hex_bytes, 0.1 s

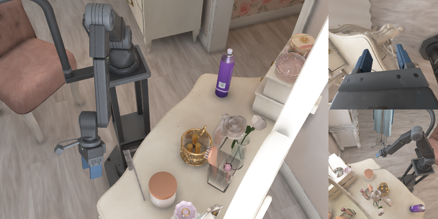R -247 1039 552, -3 87 -50, -53 41 74, 61. Camera 1095, 0 79 61, 100 0 0

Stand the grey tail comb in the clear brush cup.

7A98CF7F279C7C2947676
